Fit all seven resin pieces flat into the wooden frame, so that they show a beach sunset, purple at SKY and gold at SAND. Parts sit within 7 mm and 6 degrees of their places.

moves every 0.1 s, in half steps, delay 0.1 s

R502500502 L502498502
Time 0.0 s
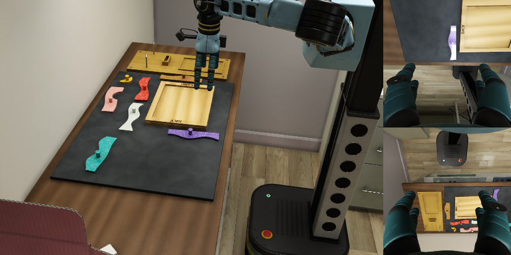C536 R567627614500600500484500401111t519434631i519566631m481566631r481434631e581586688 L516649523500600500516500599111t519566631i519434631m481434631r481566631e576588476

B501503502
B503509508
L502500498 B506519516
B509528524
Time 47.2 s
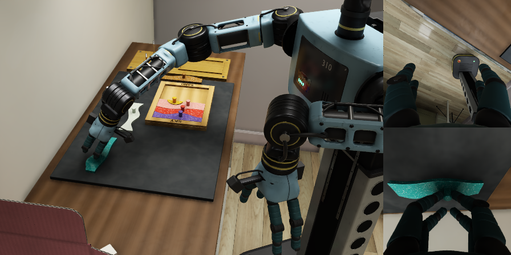C536 R433703500457590510477500403010t518487632i519514632m481512631r481493631e508636549 L542649386500600500465500594111t519566631i519434631m481434631r481566631e618588374

Rt500501499i500497499m500501500
Rt500506498i500490497m500495498r500507497
R502494502t500510496i500484494m500488494r500514493
R502486502t500513495i500481491m500483492r500517490
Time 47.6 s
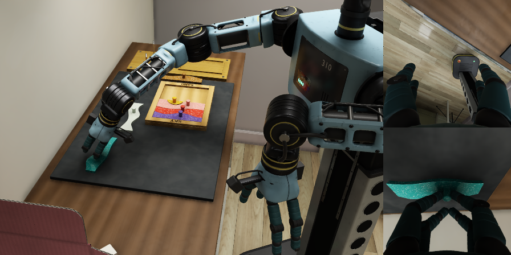C536 R433703500457590510477500403007t518488631i519512631m481509630r481497631e508636549 L542649386500600500465500594111t519566631i519434631m481434631r481566631e618589374

R504466502i500482492m500485492
R506448506
R514430516500506500500
R523422534502516500500
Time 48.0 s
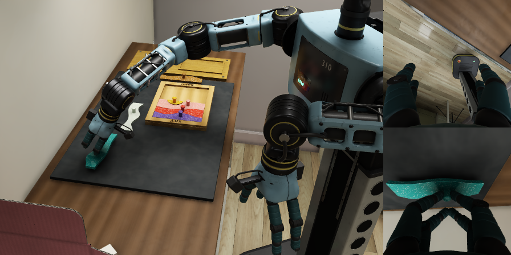C536 R433697501457590510476500403006t518488631i519511631m481509630r481498630e508633552 L542649386500600500465500594111t519566631i519434631m481434631r481566631e618589374

R545432563502532498500e505466562
R564448593502546498500e512472582
R583470622502560498500e522480598
R595484640504568498500e532488605
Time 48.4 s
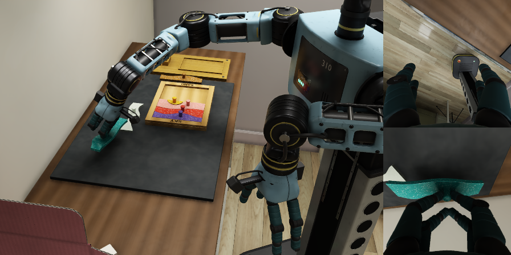C536 R441688513460590519457500409006t518489630i519511631m481509630r481498630e509628564 L542649386500600500465500594111t519566631i519434631m481434631r481566631e618589374

R603494650504574498500e540494605
R607500652504576496500e546494601
R609500652504576496500
R609500652504576494500
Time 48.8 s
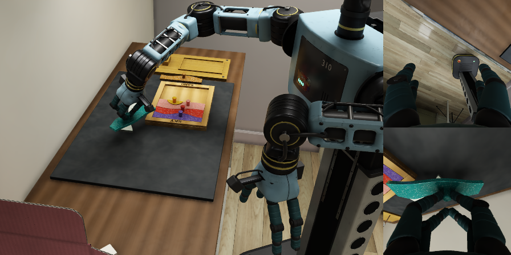C536 R459687539473590535423502436006t518489630i519511631m481509630r481498630e516627581 L542649386500600500465500594111t519566631i519434631m481434631r481566631e618589374

R611500652504578494500
R611500652504578494500
R611500650504578494500
R609498648504576494500
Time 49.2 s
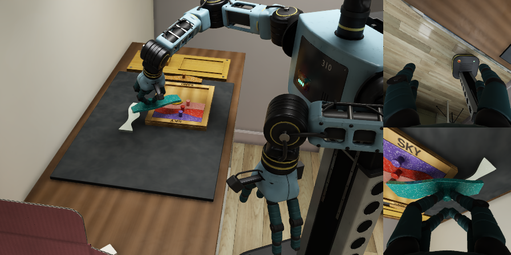C536 R474687560489590543406504467006t518489630i519511631m481509630r481498630e528626595 L542648386500600500465500594111t519566631i519434631m481434631r481566631e618589374

R605500640502572494500
R597502628502566494500
R578514604502554496500
R558524575502540496500
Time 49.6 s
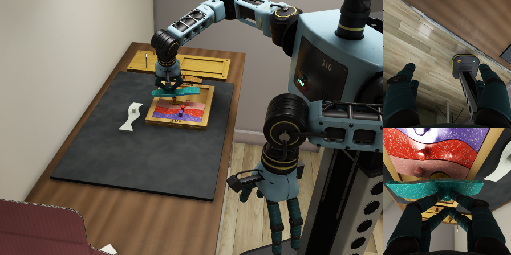C536 R490688580507589544400507503006t518489630i519511631m481509630r481498630e542622606 L542648386500600500465500594111t519566631i519434631m481434631r481566631e618589374

R535534545502524498500
R520536522
R508530508500506500500
R504520502
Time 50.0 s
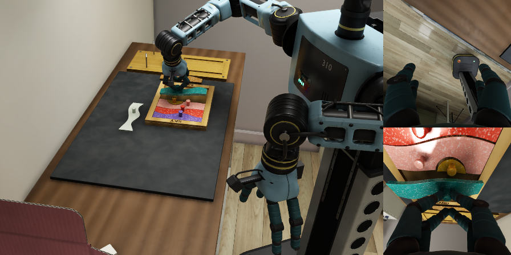C536 R494693586513589544401507513006t518489630i519511631m481509630r481498630e544622607 L542649386500600500465500594111t519566631i519434631m481434631r481566631e618589374

hold
R504504500
hold
hold
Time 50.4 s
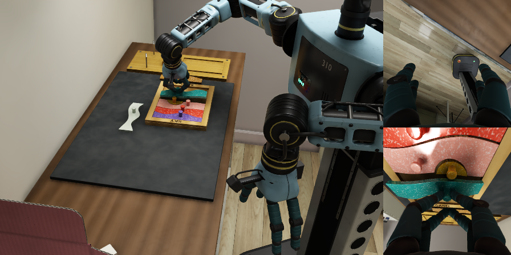C536 R494695586513589544401507514006t518489630i519511631m481509630r481498630e544622607 L542648386500600500465500594111t519566631i519434631m481434631r481566631e618589374

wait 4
R502498498
hold
hold
R502506498500500504500
R504514498500500506500
R504518500500500506500
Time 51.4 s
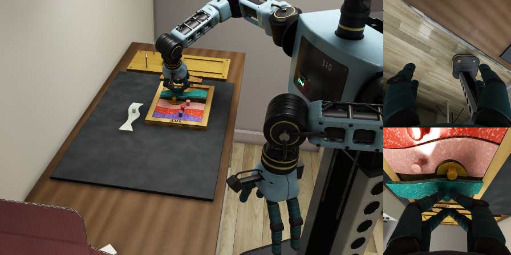C536 R494695586512589544401507514006t518489630i519511631m481509630r481498630e544622607 L542649386500600500465500594111t519566631i519434631m481434631r481566631e618589374

R502518500
R500514500
R496510500500498502500
R498508500500498506500
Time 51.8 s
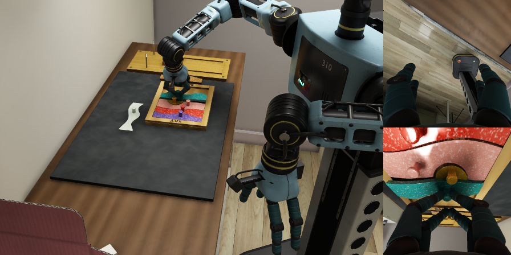C536 R494698586510589544401505514006t518489630i519511631m481509630r481498630e544623607 L542648386500600500465500594111t519566631i519434631m481434631r481566631e618589374

R500508498500500508500
R504506496500500508500
R504506494500500508500
hold
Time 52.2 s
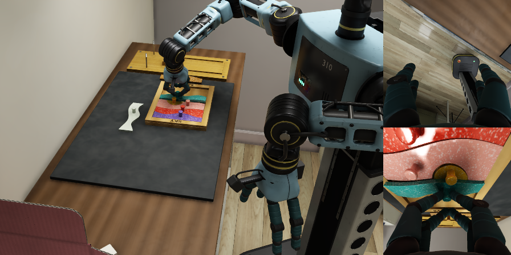C536 R494699586507590544401501514006t518489630i519511631m481509630r481498630e545622608 L543648386500600500465500594111t519566631i519434631m481434631r481566631e618589374

R502506494
hold
hold
R502498496502500498500
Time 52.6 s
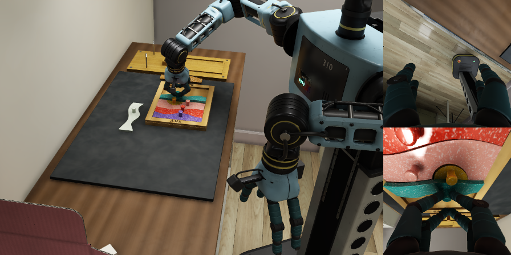C536 R494699586505590544401499513006t518489630i519511631m481509630r481498630e545622608 L542648386500600500465500594111t519566631i519434631m481434631r481566631e618588374

R502490496506500498500
R502484498512500496500
R502478498518502494500
R502480502522502492500
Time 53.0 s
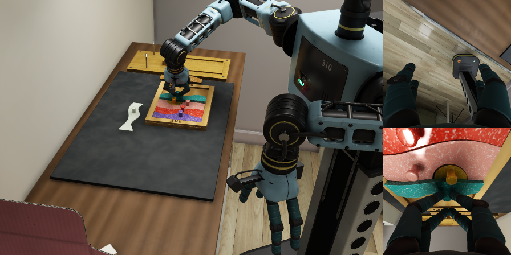C536 R494697585506587548401500513006t518489631i519511631m481509630r481498630e544623607 L542649386500600500465500594111t519566631i519434631m481434631r481566631e618589374

R502484502522502490500
R502490502518500492500
R502496502514500494500
hold
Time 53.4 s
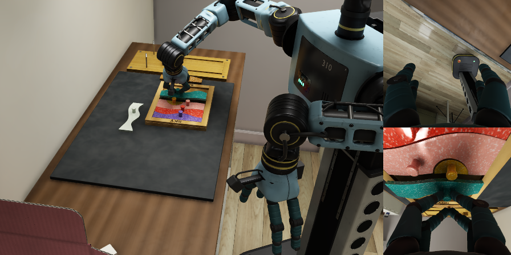C536 R494695586510581557401503514006t518489630i519511631m481509630r481498630e540625605 L542648386500600500465500594111t519566631i519434631m481434631r481566631e618589374

hold
hold
hold
R504498504486500502500
R504500506476498503500
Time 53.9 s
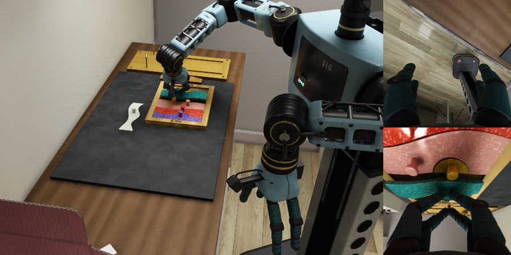C536 R494695586511580559401503514006t518489630i519511631m481509630r481498630e540625605 L542648386500600500465500594111t519566631i519434631m481434631r481566631e618589374

R504502506476498503500
R504508504484498502500
R504512502
R502514500
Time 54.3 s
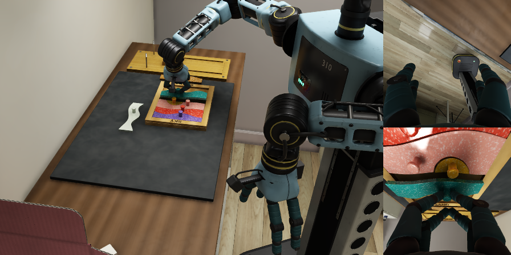C536 R494696587509587549401503513006t518489630i519511631m481509630r481498630e544623607 L542648386500600500465500594111t519566631i519434631m481434631r481566631e618589374

R498512500
R496510500
R496508500500500504500
R500508498500500506500
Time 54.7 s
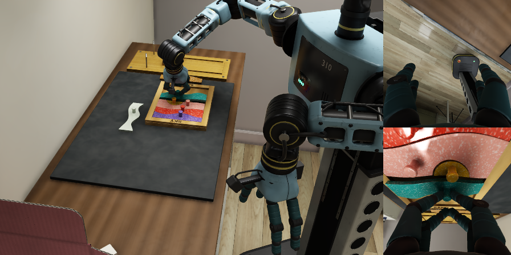C536 R494698587509587549401504513006t518489630i519511631m481509630r481498630e543623607 L542649386500600500465500594111t519566631i519434631m481434631r481566631e618589374

R504506492500500508500
R504504490500500508500
R504502490
hold
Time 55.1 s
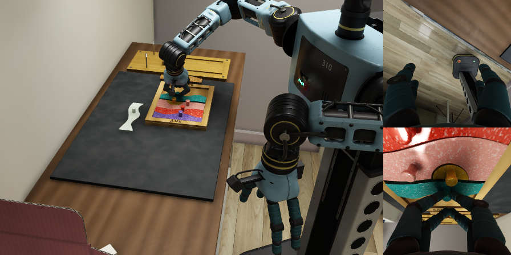C536 R494700586506587549401500513006t518489631i519511631m481509630r481498630e543623607 L542648386500600500465500594111t519566631i519434631m481434631r481566631e618589374

hold
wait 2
Rt500505498i500491496m500492497r500508496
Rt499500500i500500499m500499500r500499500
R502496500t500498500i500502500m500502500r500498500
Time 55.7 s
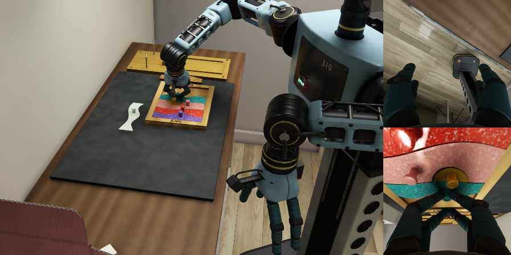C536 R494700585505587549401499513009t518488631i519513631m481509630r481496630e543623607 L542648386500600500465500594111t519566631i519434631m481434631r481566631e618589374

Rt500496500i500504500m500504500r500496500
R502492500t501489500i500510500m500511500r500485500
R502486500t501487500i500512500m500512501r500482501
R502470500t500492500i500508500m500510501r500484501
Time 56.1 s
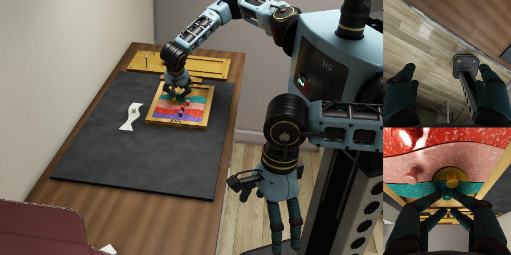C536 R494699585505587549401499513026t519478631i519520631m481518630r481485631e544623607 L542649386500600500465500594111t519566631i519434631m481434631r481566631e618589374

R498456498500496500500t500498500
R488452494498484500500m500503500
R472458487492468500500m500502500
R450474477486444500500
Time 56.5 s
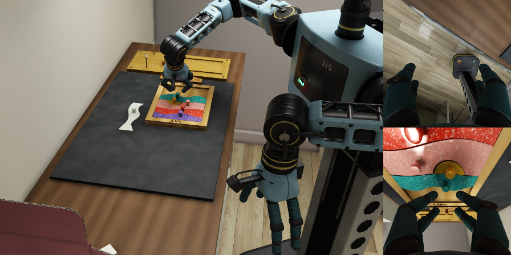C536 R492692584502588548400499506032t519476631i519524631m481523631r481477632e545622608 L542648386500600500465500594111t519566631i519434631m481434631r481566631e618589374

R431488469480424498500
R413496460476408495500
R405500456474398491500
R399500450474392487500
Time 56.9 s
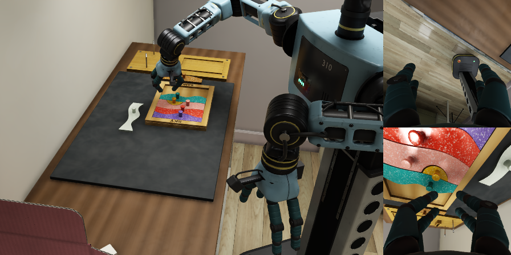C536 R480691578487593534407500463032t519476631i519524631m481524631r481476632e544622607 L542649386500600500465500594111t519566631i519434631m481434631r481566631e618589374

R397502448476390485500
R397502446478390482500e443510467
R399502444482392480500e431510455
R407502446486400480500
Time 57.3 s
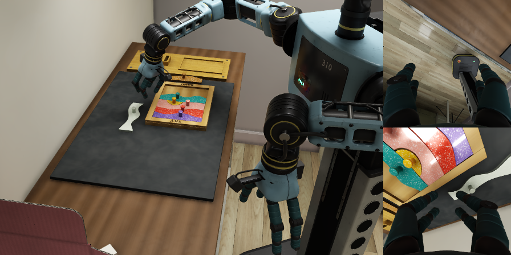C536 R464692570483598513443501418032t519476631i519524631m481524631r481476632e537624603 L542648386500600500465500594111t519566631i519434631m481434631r481566631e618588374

R419502450490412482500
R441508461494434488500
R463518473496456492500
R482528486498476496500
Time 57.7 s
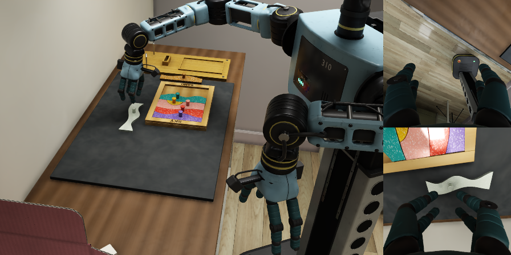C536 R452693563489599503481500402032t519476631i519524631m481524631r481476632e527626595 L542649386500600500465500594111t519566631i519434631m481434631r481566631e618588374

R494532494
R500528498
R502520500
hold
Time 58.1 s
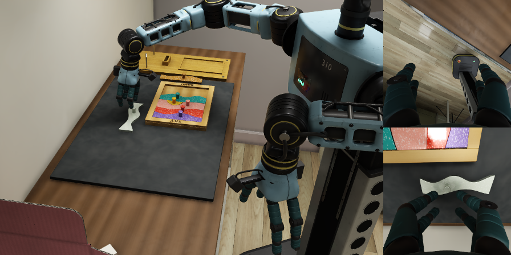C536 R451698562490599502485500401032t519476631i519524631m481524631r481476632e525627593 L542648386500600500465500594111t519566631i519434631m481434631r481566631e618588374

R502504500
hold
hold
hold
R502510500t500505500i500495500m500495500r500506500
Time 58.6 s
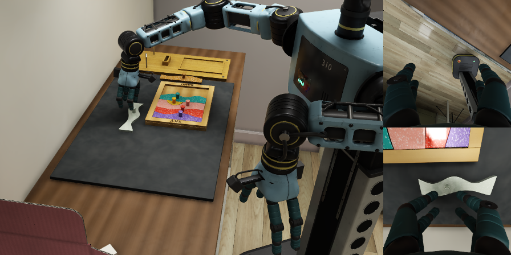C536 R451699562490599502485500401032t519476631i519524631m481524631r481476632e525627593 L542648386500600500465500594111t519566631i519434631m481434631r481566631e618588374

R502522500
R502530500i500495500m500495500r500506500
R502530500t500505500i500495500m500495500r500506500
R502524500i500495500m500495500r500506500
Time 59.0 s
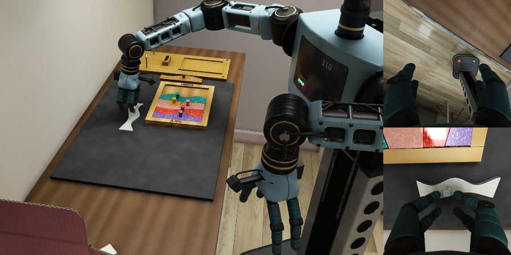C536 R451703562490599502485500401019t519483631i519518631m481518631r481484632e525629592 L542649386500600500465500594111t519566631i519434631m481434631r481566631e618588374

R502514500t500504500i500495500m500495500r500506500
Rt500505500i500495500m500495500r500506500
R502502500i500495500m500495500r500506499
Rt500505500i500495500m500495500r500506499
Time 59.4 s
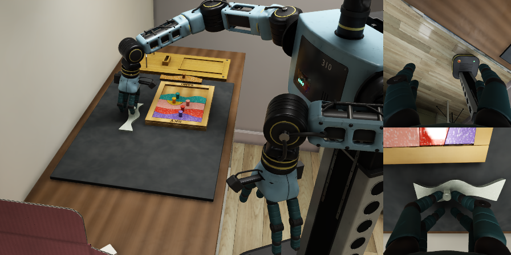C536 R451705562490599502485500401010t519487631i519514631m481513631r481490631e525629592 L542649386500600500465500594111t519566631i519434631m481434631r481566631e618588374

Rt500499500i500499500m500495500r500506500
Rm500495500
Ri500500499m500495500
Rt500501499i500497499m500499499r500501499
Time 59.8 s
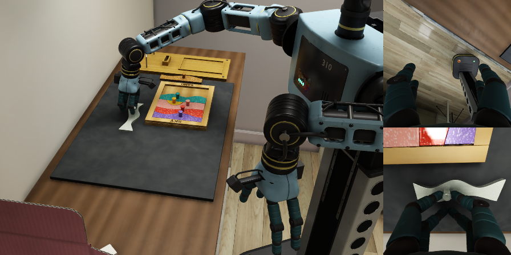C536 R451705562490599502485500401011t519486631i519513631m481508632r481494632e525629592 L542649386500600500465500594111t519566631i519434631m481434631r481566631e618588374

Rt500506498i500491497m500493497r500508496
R502494500t500510496i500484493m500487493r500514492
R502486500t500513495i500481491m500483491r500518490
R504466500t500512495
R506448502500502500500
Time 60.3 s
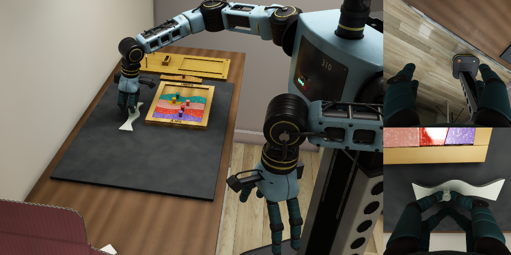C536 R451703562490599502485500401006t519488630i519511631m481507630r481496630e525629592 L542649386500600500465500594111t519566631i519434631m481434631r481566631e618588374

R518430510500512500500
R536422523500528500500
R567432545500556500500
R597448564502582500500
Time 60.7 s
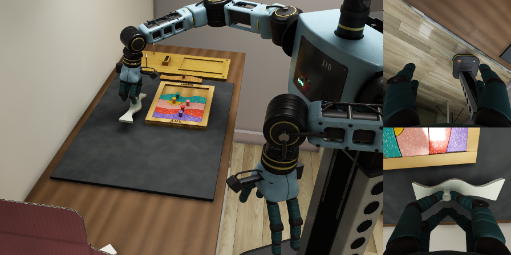C536 R455692565490599503473500404006t519488630i519511631m481507630r481496630e529625597 L542649386500600500465500594111t519566631i519434631m481434631r481566631e618588374

R628470583502606500500
R648484593502622498500
R662494597502630498500
R666498598500634496500e637466555
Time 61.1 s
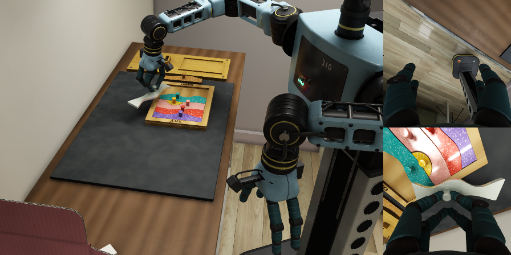C536 R476689579493599509424501435006t519488630i519511631m481507630r481496630e547620609 L542648386500600500465500594111t519566631i519434631m481434631r481566631e618588374

R660500589500628496500e637472541
R648502579500620496500
R621512561500596496500
R589522544500570496500
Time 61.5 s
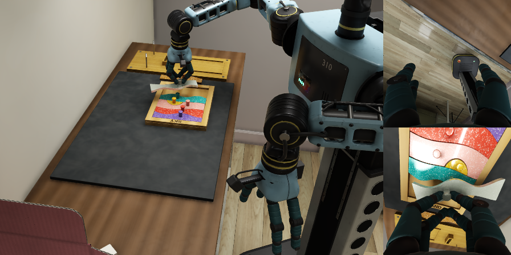C536 R499689592501599512400501495006t519488630i519511631m481507630r481496630e567616614 L542648386500600500465500594111t519566631i519434631m481434631r481566631e618588374

R555532525500542498500
R530536513500522498500
R514530506
R506520502
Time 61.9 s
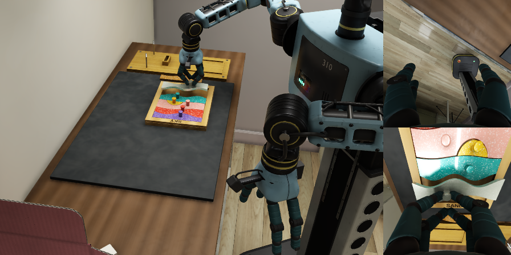C536 R506694595504599511401503513006t519488630i519511631m481507630r481496630e571614614 L542649386500600500465500594111t519566631i519434631m481434631r481566631e618588374

hold
R502504500
R502500500
hold
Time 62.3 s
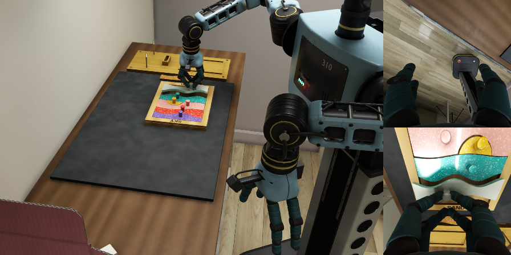C536 R506696595504599511401503514006t519488630i519511631m481507630r481496630e571614614 L542648386500600500465500594111t519566631i519434631m481434631r481566631e618588374

hold
R502508500
R502516502502500502500
R502520502
R502518500
R500514500
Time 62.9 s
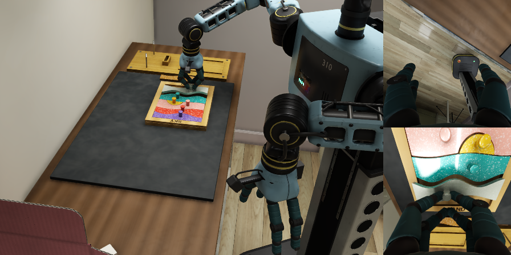C536 R506698595504599512401502514006t519488630i519511631m481507630r481496630e570615614 L542648386500600500465500594111t519566631i519434631m481434631r481566631e618588374

R498510500
R498508500500500504500
R500508498500500508500
R502508494500500508500
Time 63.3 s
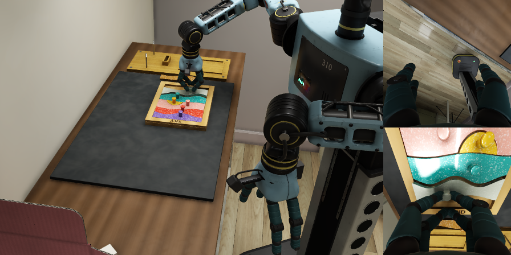C536 R506700595503599512401501513006t519488630i519511631m481507630r481496630e570615614 L542648386500600500465500594111t519566631i519434631m481434631r481566631e618588374

R504506490502500508500
R504504490
hold
R502500498500500502500
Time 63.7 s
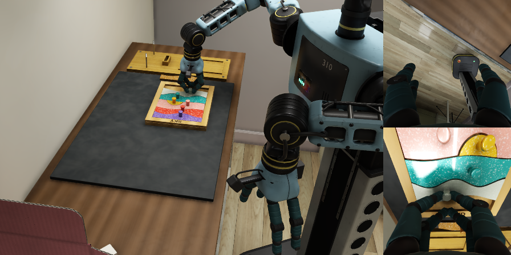C536 R506701594499599513401498514006t519488630i519511631m481507630r481496630e570614614 L542648386500600500465500594111t519566631i519434631m481434631r481566631e618588374

hold
hold
hold
Rt500505498i500491496m500492496r500508496
